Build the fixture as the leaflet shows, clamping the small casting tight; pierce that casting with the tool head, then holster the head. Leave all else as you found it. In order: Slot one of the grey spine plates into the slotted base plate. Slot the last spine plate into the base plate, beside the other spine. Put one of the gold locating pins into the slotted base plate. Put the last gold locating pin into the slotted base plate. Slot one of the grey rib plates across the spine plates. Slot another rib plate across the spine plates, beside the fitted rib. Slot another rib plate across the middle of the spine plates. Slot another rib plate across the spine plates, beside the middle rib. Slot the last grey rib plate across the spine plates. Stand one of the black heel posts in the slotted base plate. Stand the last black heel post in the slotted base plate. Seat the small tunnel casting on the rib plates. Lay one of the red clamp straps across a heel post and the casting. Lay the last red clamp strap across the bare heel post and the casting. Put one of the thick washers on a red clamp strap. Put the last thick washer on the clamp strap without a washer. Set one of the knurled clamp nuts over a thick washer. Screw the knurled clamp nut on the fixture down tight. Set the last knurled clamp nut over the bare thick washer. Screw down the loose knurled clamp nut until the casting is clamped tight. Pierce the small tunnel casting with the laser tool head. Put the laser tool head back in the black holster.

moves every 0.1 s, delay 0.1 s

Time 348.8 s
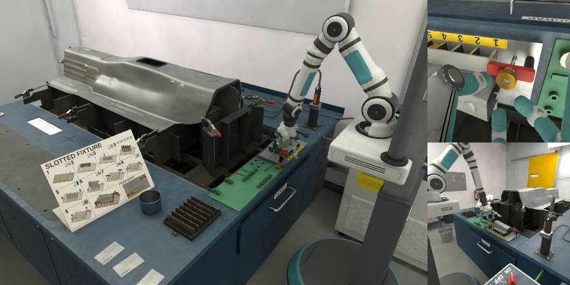C529 R593713628504596529400504501036t500474647i610464632m515521647r485522647l387463629e622559586

R501489501490500502500
R501489501491500502500
R501489501491500501500
R501489501490499501500
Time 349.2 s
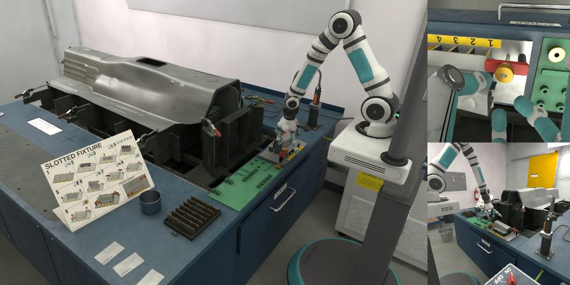C529 R593708628502599516400502501036t500474647i610464632m515521647r485522647l387463629e627556587

R499491496490503502500t500499500
R497495488490510502500
R493505478491519502500
R490519466495528502500
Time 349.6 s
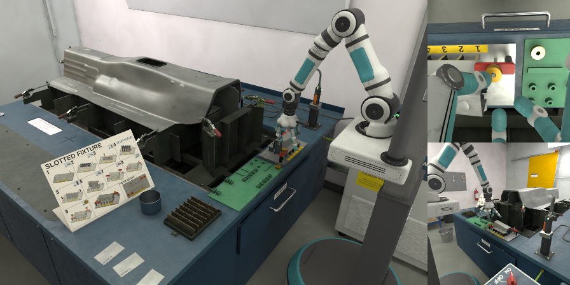C529 R591706624500600503401500511037t500473647i610465632m515521647r485522647l387463629e629555588

R488527460499531501500
R489527462500530500500
R492521470499524500500
R495514480499516501500
